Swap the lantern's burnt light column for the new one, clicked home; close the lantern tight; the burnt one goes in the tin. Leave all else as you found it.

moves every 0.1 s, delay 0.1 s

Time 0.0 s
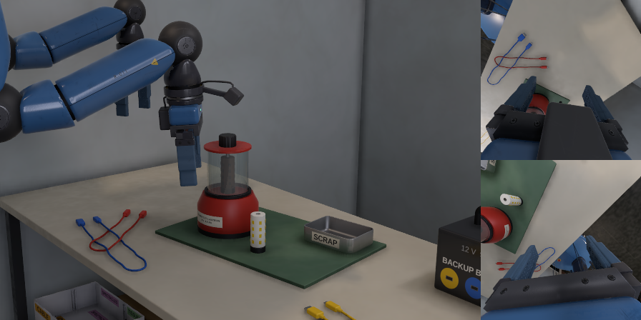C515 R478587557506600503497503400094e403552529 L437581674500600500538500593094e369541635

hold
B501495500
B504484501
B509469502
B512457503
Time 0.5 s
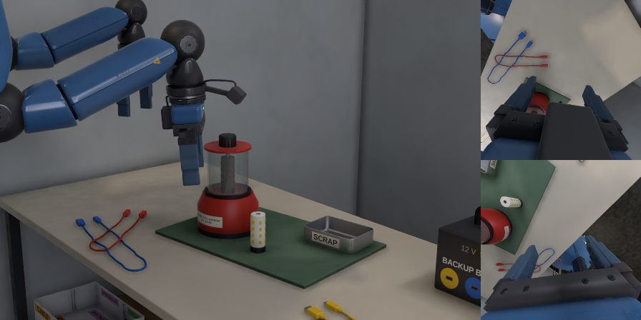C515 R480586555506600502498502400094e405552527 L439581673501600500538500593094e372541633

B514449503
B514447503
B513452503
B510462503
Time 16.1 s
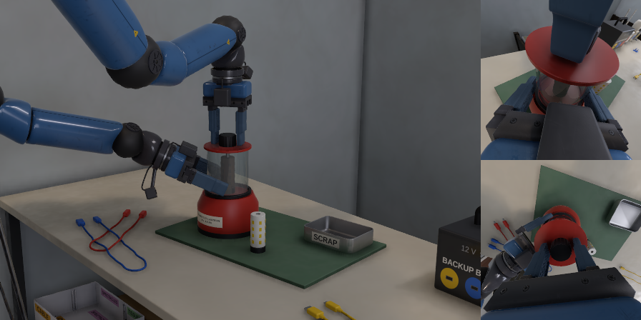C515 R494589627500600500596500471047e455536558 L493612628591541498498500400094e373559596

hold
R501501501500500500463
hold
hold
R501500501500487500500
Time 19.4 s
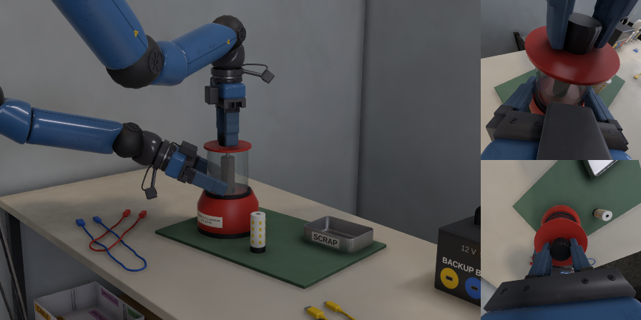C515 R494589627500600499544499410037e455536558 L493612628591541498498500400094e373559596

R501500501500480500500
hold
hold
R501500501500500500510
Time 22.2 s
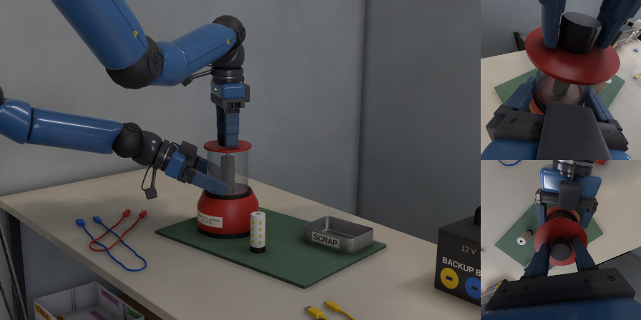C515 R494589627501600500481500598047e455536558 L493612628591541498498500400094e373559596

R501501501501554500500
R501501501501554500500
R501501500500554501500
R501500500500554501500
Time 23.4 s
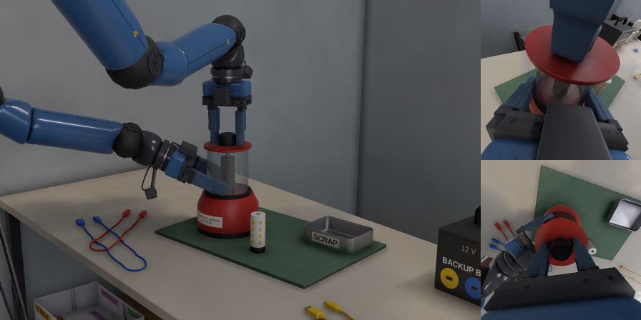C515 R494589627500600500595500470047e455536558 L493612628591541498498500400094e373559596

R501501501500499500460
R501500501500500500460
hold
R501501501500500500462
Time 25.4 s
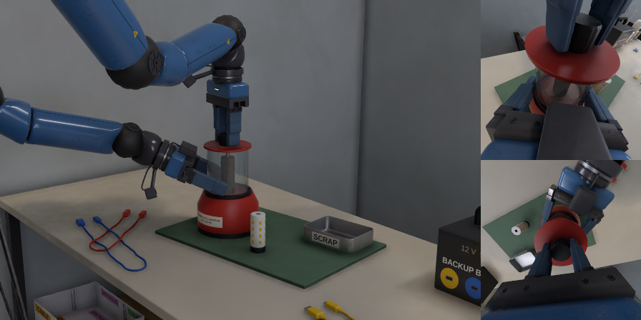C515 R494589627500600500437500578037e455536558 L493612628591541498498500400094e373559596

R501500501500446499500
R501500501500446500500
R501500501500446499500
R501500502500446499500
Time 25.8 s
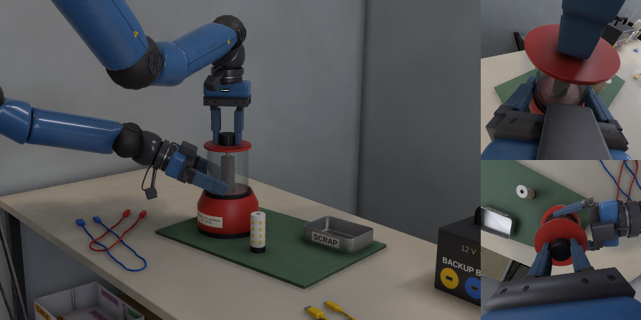C515 R494589627500600500400500506037e455536558 L493612628591541498498500400094e373559596

R501500502500445499500
R501500501500446499500
R501500501500446499500
R501500501500446499500
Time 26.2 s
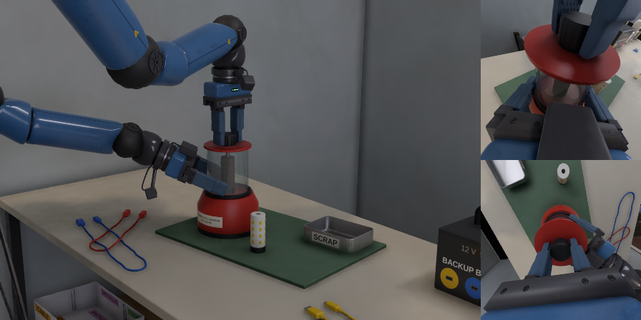C515 R494589627500600500429500430037e455536558 L493612628591541498498500400094e373559596

R501500501500446499500
R501500501500446499500
R501500501500446499500
R501500501500446500500
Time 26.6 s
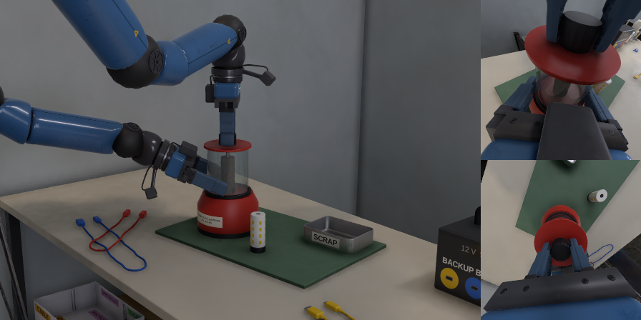C515 R494589627500600499504499400037e455536558 L493612628591541498498500400094e373559596

R500500501500445500500
R500500501500449500500
R501500501500469500500
R501500501500490500500
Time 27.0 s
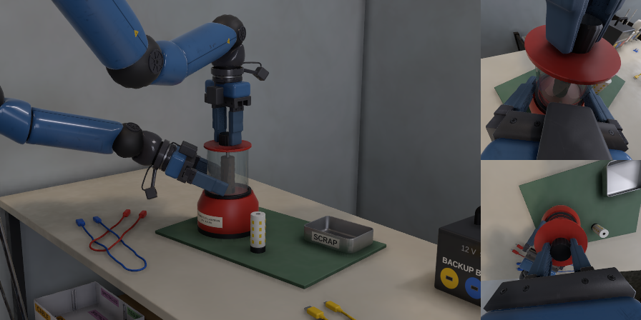C515 R494589627500600499568500427037e455536558 L493612628591541498498500400094e373559596

hold
hold
R501500501500500500510
hold
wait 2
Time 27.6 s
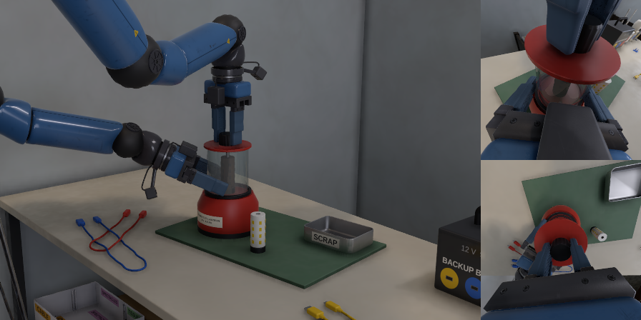C515 R494589627500600500575500433037e455535558 L493612628591541498498500400094e373559596

hold
hold
R500501500500513500500
R500501500500535500500
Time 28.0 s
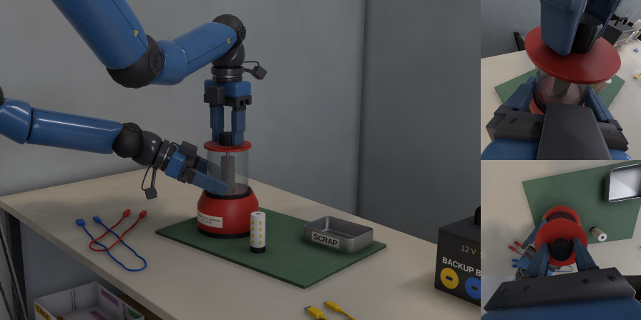C515 R494589628500600500573500431047e455535558 L493612628591541498498500400094e373559596

R501501500500549500500
R501501501500553500500
R501501501500554500500
R501501501500554500500
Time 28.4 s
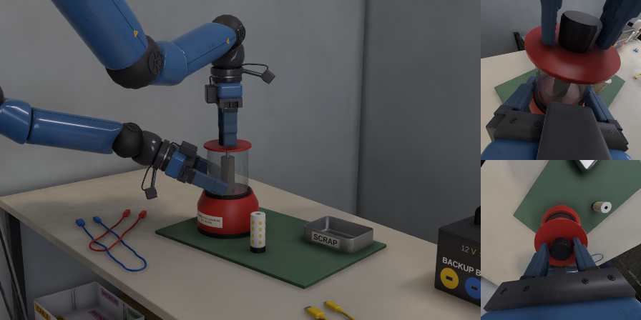C515 R494589627500600500508500400047e455536558 L493612628591541498498500400094e373559596

R501501501500555500500
R501500500500555500500
R501500500501554500500
R501501501501554500500
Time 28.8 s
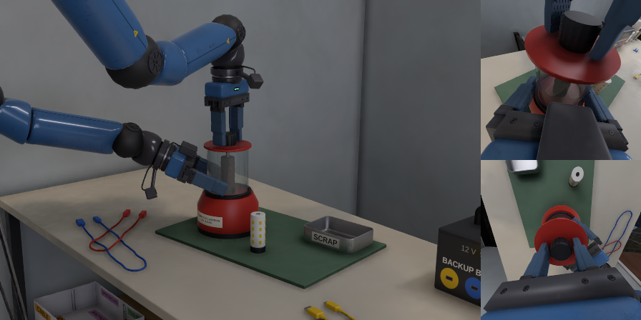C515 R494589627500600500431500428047e455536558 L493612628591541498498500400094e373559596

R501501501500554501500
R501500501500554501500
R501500500500554500500
R501501500500554500500
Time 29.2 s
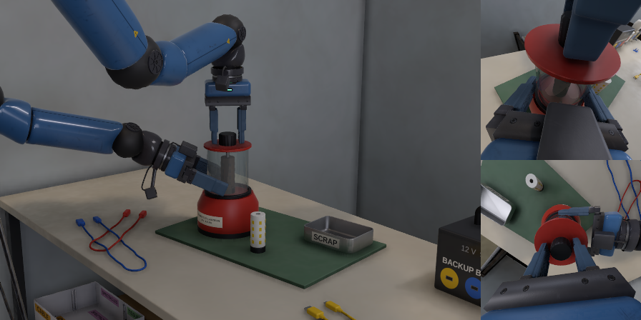C515 R494589627500600500400500503047e455536558 L493612628591541498498500400094e373559596

R501501501500554500500
R501501501500554501500
R500501501500554501500
R501500501500555500500
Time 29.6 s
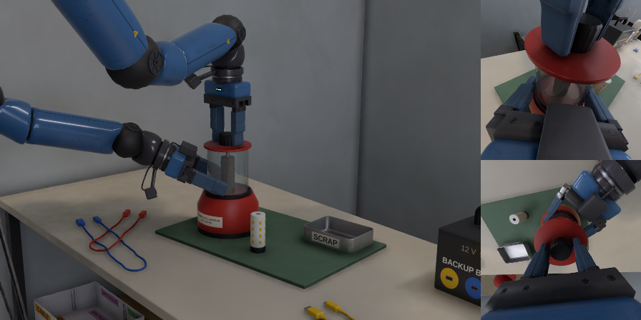C515 R494589627500600500435500576047e455536558 L493612628591541498498500400094e373559596

R501500501500555500500
R501500500500554500500
R501501500500554500500
R501501501500554500500
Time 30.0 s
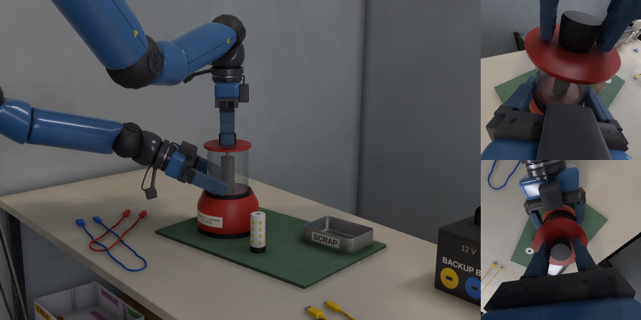C515 R494589627500600500513500599047e455536558 L493612628591541498498500400094e373559596

R501501501501554500500
R501500501501554500500
R501501500500554500500
R501501501500554500500
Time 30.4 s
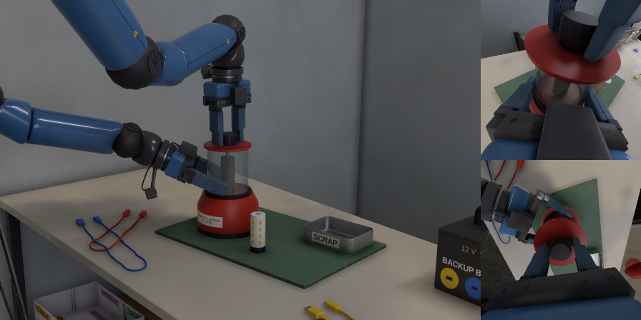C515 R494589627501600500582499557047e455536558 L493612628591541498498500400094e373559596

R500501501500554501500
R500500501500554501500
R501500500500542500500
R501501500500520500500
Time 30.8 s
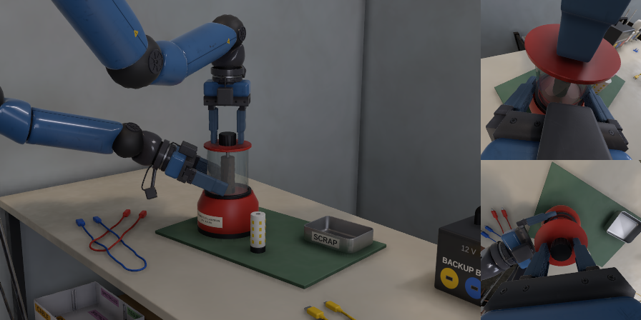C515 R494589627500600500598500480047e455536558 L493612628591541498498500400094e373559596

R501501501500505500500
hold
R501500501500499500460
R501501500500499500460
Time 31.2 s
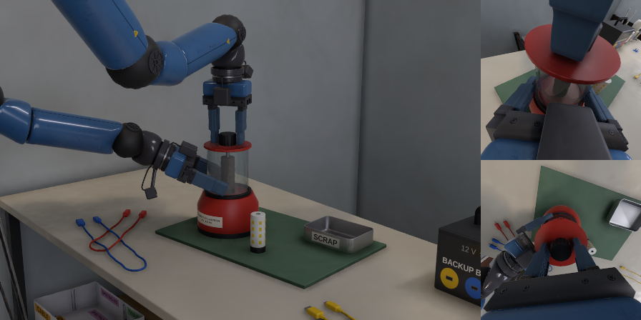C515 R494589627500600500596500470047e455536558 L493612628591541498498500400094e373559596

R501501500500500500460
hold
R501500501500500500490
R501500501500500500490
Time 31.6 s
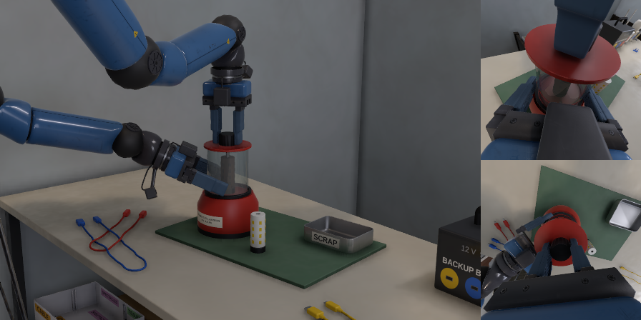C515 R494589627500600500596500471037e455536558 L493612628591541498498500400094e373559596

R501500501500488500490
R501500501500465500500
R501500501500450500500
R501500501500447500500
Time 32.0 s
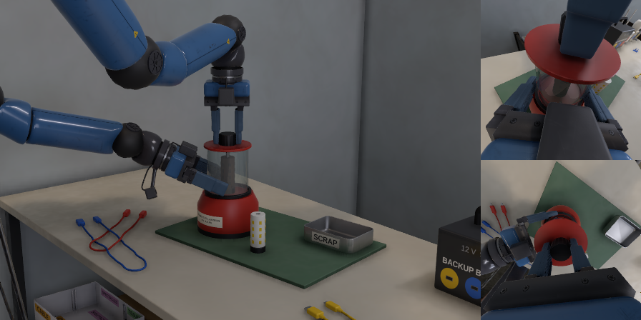C515 R494589627500600500600500495037e455536558 L493612628591541498498500400094e373559596

R501500501500446500500
R501500501500446500500
R501500501500446500500
R501500501500446499500
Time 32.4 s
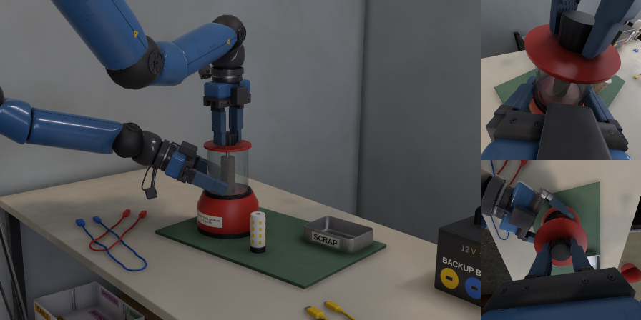C515 R494589627500600500563500578037e455536558 L493612628591541498498500400094e373559596

R501500501500446499500
R501500501500446499500
R501500501500446499500
R501500501500446499500
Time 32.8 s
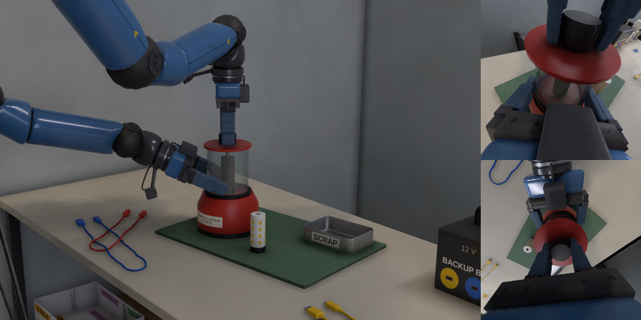C515 R494589627500600500495500600037e455536558 L493612628591541498498500400094e373559596

R501500501500445500500
R501500501500446500500
R501500501500446499500
R501500501500445499500
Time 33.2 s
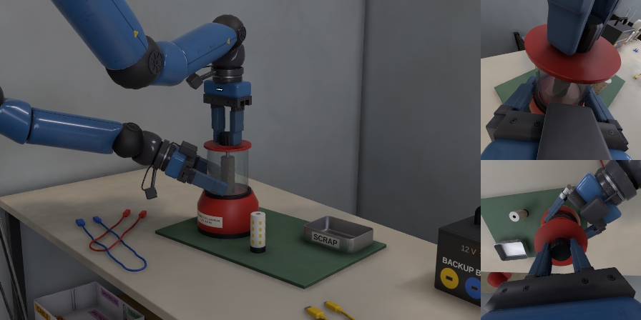C515 R494589627500600500417500555037e455536558 L493612628591541498498500400094e373559596

R501500501500445499500
R501500501500446499500
R501500501500446499500
R501500501500446499500
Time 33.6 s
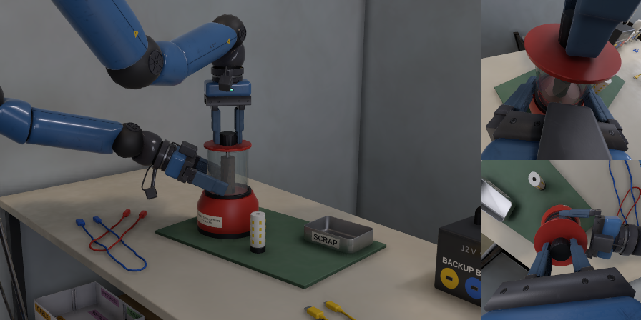C515 R494589627500600500403500475037e455536558 L493612628591541498498500400094e373559596

R501500501500446499500
R501500501500446499500
R501500501500446499500
R501500501500446499500
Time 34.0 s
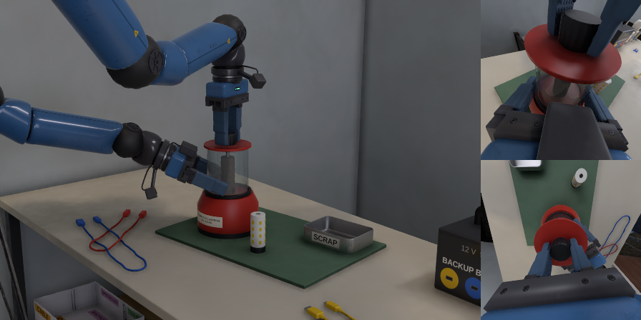C515 R494589627500600500454500411037e455536558 L493612628591541498498500400094e373559596

R501500501500446499500
R501500501500446500500
R501500501500445500500
R501500501500445500500
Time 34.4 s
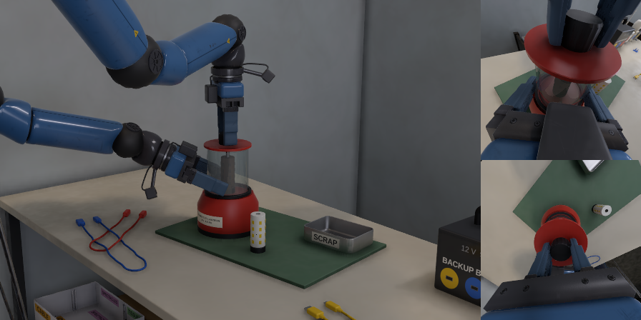C515 R494589627500600500534500406037e455536558 L493612628591541498498500400094e373559596

R501500501500458500500
R501500501500481500500
hold
hold
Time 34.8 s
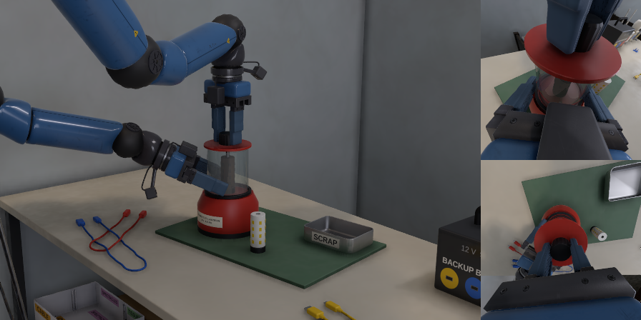C515 R494589627500600500574500433037e455536558 L493612628591541498498500400094e373559596

R501500501500500500510
hold
hold
hold
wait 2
